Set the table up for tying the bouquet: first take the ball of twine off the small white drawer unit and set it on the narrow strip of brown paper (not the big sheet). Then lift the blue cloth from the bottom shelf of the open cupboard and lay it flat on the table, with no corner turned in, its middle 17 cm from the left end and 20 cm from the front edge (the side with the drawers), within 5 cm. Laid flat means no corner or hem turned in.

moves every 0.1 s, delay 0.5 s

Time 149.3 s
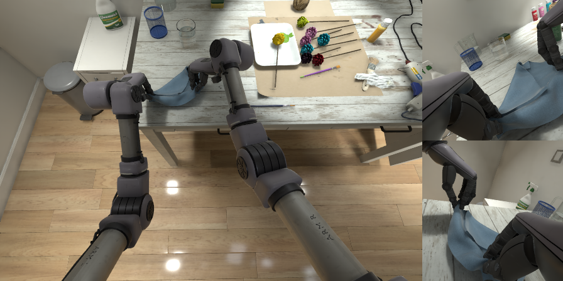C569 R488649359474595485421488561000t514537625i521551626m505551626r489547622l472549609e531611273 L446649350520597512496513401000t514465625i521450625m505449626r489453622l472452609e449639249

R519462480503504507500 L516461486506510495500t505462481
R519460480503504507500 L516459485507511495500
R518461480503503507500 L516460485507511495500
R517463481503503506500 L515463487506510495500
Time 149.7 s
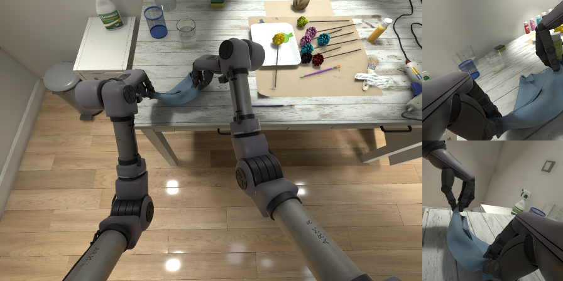C569 R492639354467594490425481563000t514537625i521551626m505551626r489547622l472549609e531620267 L450639347524596516489519402000t515465625i521450626m505449626r489453622l472452609e449639248

R516466483503503506500 L513466488505509496500
R514470485502503505500 L512470490504508496500
R511476488502502504500 L510477492504506497500
R508481490501501504500 L508481493503505497500
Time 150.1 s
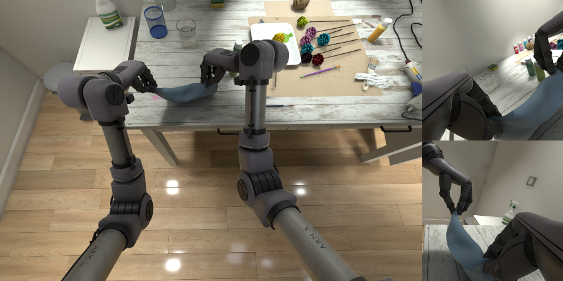C569 R500622345458591498431470566000t514537625i521552626m505551626r489547622l472549609e533626262 L457622341533592521477529407000t515465625i521450626m505449626r489453622l472452609e448638250

R506487493501501503500 L506486495502504498500
R504493497 L502493498
R501497499
L500500500
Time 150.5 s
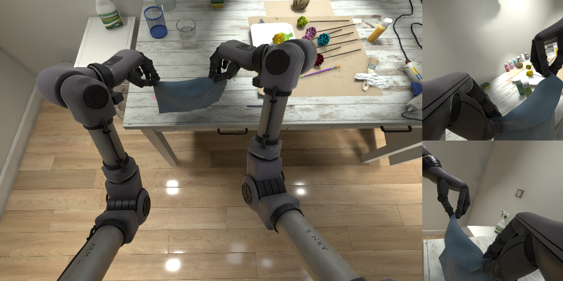C569 R506609339452587504437462568000t514537625i521552626m505552626r489547622l472549609e537628261 L463609336541588523468537413000t515464625i521449626m505449626r489453622l472452609e447636253

hold
hold
hold
hold
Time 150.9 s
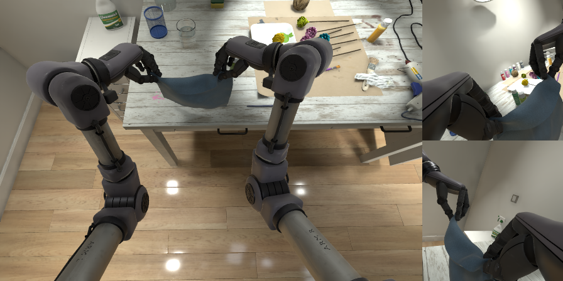C569 R508604336449586506439459568000t514537625i521552626m505552626r489547622l472549609e538629261 L465604335543587524465540416000t515464625i521449626m505449626r489453622l472452609e446635254

hold
B502508499
B507522499
B511538498
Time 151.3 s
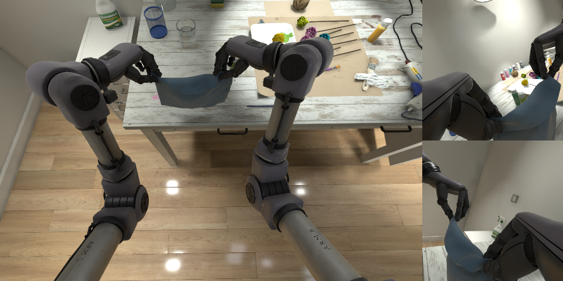C569 R508604336449586506439459568000t514537625i521552626m505552626r489547622l472549609e538629261 L465604335543587524465540416000t515464625i521449626m505449626r489453622l472452609e446635254

B514549497
B516554496
B516552497
B514546497
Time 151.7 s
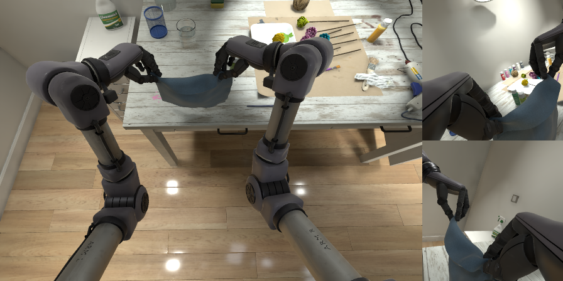C570 R508604336449586505439460568000t514537625i521552626m505552626r489547622l472549609e536629262 L465604334544587524465540415000t515464625i521449626m505449626r489453622l472452609e444635255

B510535498
B505519499
hold
hold
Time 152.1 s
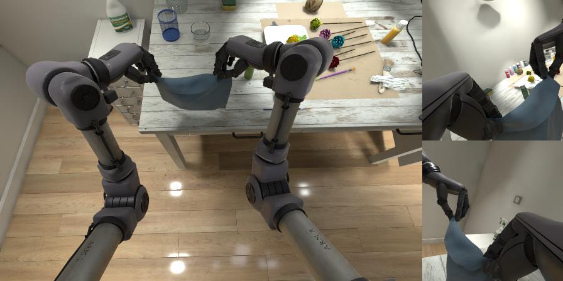C569 R508604336449586506439459568000t514537625i521552626m505552626r489547622l472549609e536629262 L465604335543587524465540416000t515464625i521449626m505449626r489453622l472452609e444635255

hold
hold
hold
hold
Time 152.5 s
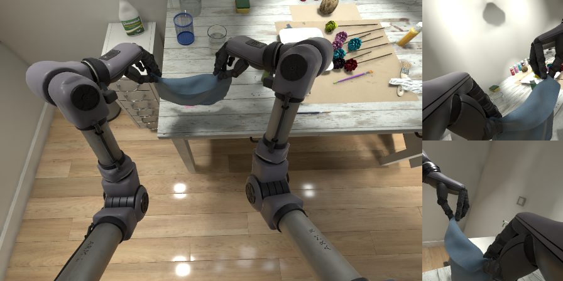C569 R508604336449586506439459568000t514537625i521552626m505552626r489547622l472549609e539629261 L465604335543587524465540416000t515464625i521449626m505449626r489453622l472452609e447635254

hold
hold
hold
hold
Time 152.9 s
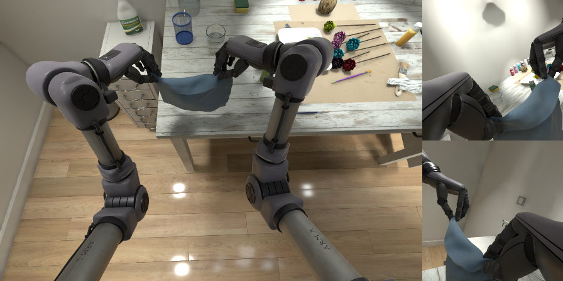C569 R508604336449586506439459568000t514537625i521552626m505552626r489547622l472549609e538629261 L465604335543587524465540416000t515464625i521449626m505449626r489453622l472452609e446635254

hold
hold
hold
hold
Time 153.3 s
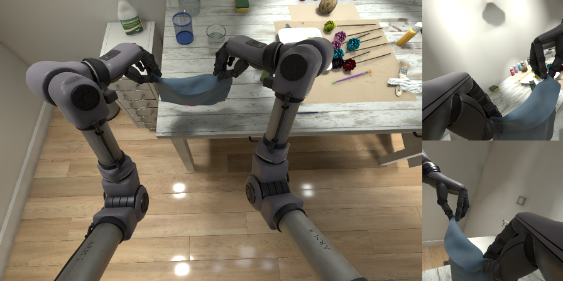C569 R508604336449586506439459568000t514537625i521552626m505552626r489547622l472549609e538629261 L465604335543587524465540416000t515464625i521449626m505449626r489453622l472452609e446635254

hold
hold
hold
hold
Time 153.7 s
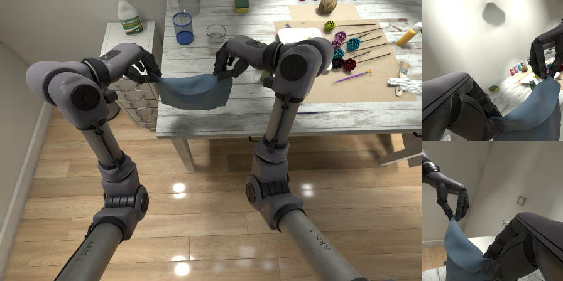C569 R508604336449586506439459568000t514537625i521552626m505552626r489547622l472549609e538629261 L465604335543587524465540416000t515464625i521449626m505449626r489453622l472452609e446635254

hold
hold
hold
hold
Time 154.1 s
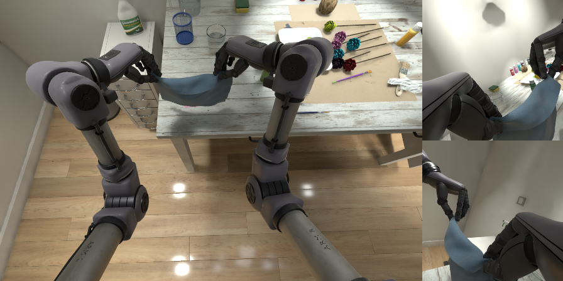C569 R508604336449586506439459568000t514537625i521552626m505552626r489547622l472549609e538629261 L465604335543587524465540416000t515464625i521449626m505449626r489453622l472452609e446635254

hold
hold
hold
hold
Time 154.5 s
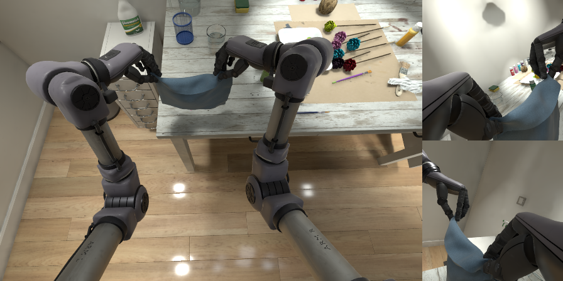C569 R508604336449586506439459568000t514537625i521552626m505552626r489547622l472549609e538629261 L465604335543587524465540416000t515464625i521449626m505449626r489453622l472452609e446635254

hold
hold
hold
hold
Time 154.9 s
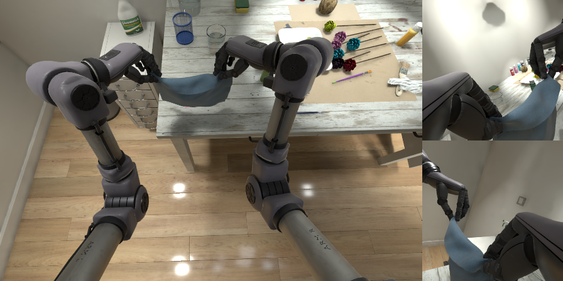C569 R508604336449586506439459568000t514537625i521552626m505552626r489547622l472549609e538629261 L465604335543587524465540416000t515464625i521449626m505449626r489453622l472452609e446635254

hold
hold
hold
hold
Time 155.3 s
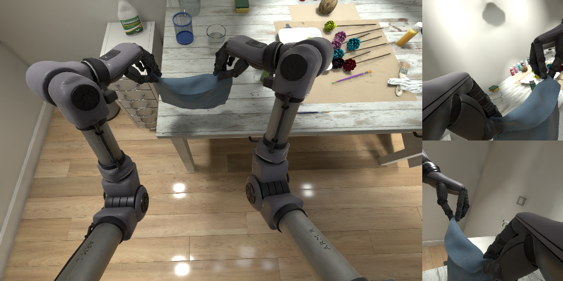C569 R508604336449586506439459568000t514537625i521552626m505552626r489547622l472549609e538629261 L465604335543587524465540416000t515464625i521449626m505449626r489453622l472452609e446635254

hold
hold
hold
hold
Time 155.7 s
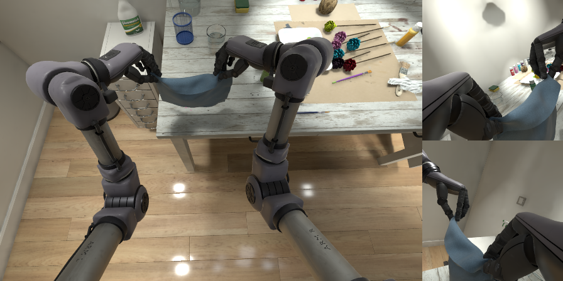C569 R508604336449586506439459568000t514537625i521551626m505552626r489547622l472549609e538629261 L465604335543587524465540416000t515464625i521449626m505449626r489453622l472452609e446635254

R500500507 L500500507
R501501514501501500500 L501501514501499500500
R501500522502502500500 L501500522502498501500
R502501526502503500500 L502500526502498501500
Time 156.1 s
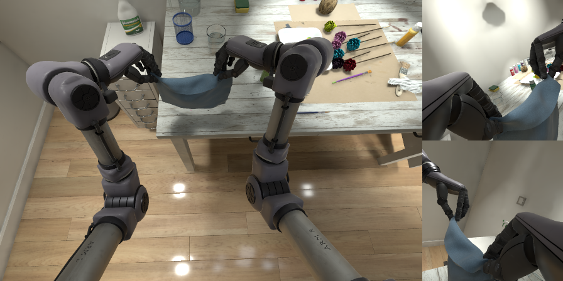C569 R508604336449586506439459568000t514537625i521551626m505552626r489547622l472549609e538629261 L465604335543587524465540416000t515464625i521449626m505449626r489453622l472452609e446635254

R501501532502503500500 L502501532502498501500
R501501536503504500500 L502502537503497501500
R501501543504504500500 L501502543503497501500
R502502546504505499500 L502502546503496501500
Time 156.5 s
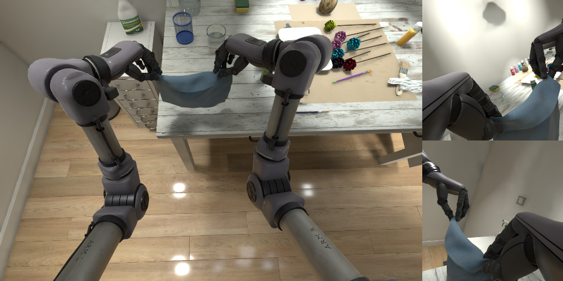C569 R508604340449586507440459568000t514537625i521551626m505552626r489547622l472549609e540627263 L465604338543587525466541415000t515464625i521449626m505449626r489453622l472452609e448633256

R502502549504505499500 L502501549504496501500
R502502552504505500500 L503502552504496501500
R502502552504505500500 L502502552504496502500
R502503552504506500500 L502503552504495502500
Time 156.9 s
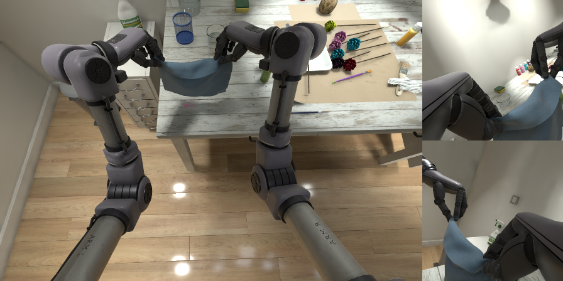C569 R509605354449585511443457570000t514537625i521551626m505552626r489547622l472549609e543621270 L466605353541587528468543416000t515464625i521449626m505449626r489453622l472452609e450627262

R501507545503505499500 L502507545503495502500
R501512537502504499500 L502512537502496502500
R502521524500502498500 L502520524500497501500
R502533503497500498500 L502533504497498501500
